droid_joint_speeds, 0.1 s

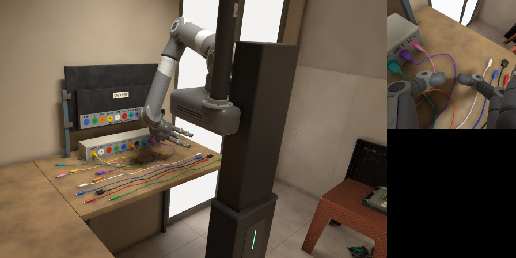R joints 19 74 24 117 82 -86 101, 528 -135 95, 34 -66 -67, -84 -53 9, 21, tips 0 -24 158, 30 123 159, 0 21 160, -30 123 159. Torso joints 983. Base. Camera -623 775 675, 69 -65 -33, -66 -74 8

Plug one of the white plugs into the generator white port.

[0.19, 0.01, 0.04, -0.12, 0.44, 0.02, 0.01, 0.86, 0.000, 0.000, 0.000, 0.000, 0.000, 0.000, 0.000, 0.000, 0.000, 0.000, 0.000, 0.000, -0.022, 0.000, 0.000, 0.00]
